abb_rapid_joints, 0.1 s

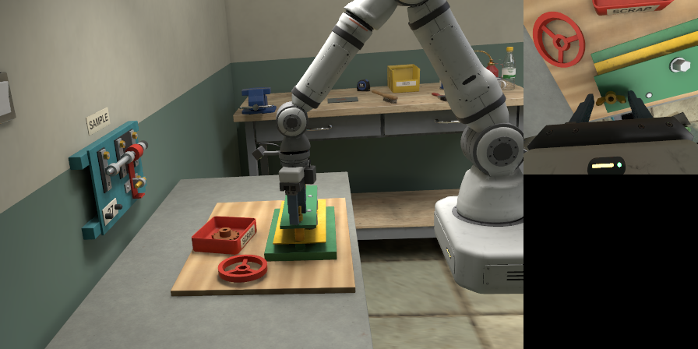R joints -5 22 121 0 38 15, 497 36 124, 0 0 -100, -18 -98 0, 62. Torso joints 509. Base. Camera 389 1242 589, 15 -95 -29, -99 -13 -8
MoveAbsJ [-4.7,21.6,120.8,0.0,37.6,15.1], vmax, fine, tool0;
g_MoveTo 61.9;
Set_torso [509.3];
Set_base [0.0,0.0,0.0];

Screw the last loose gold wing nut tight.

MoveAbsJ [-4.5,22.4,118.3,0.0,39.4,14.8], vmax, fine, tool0;
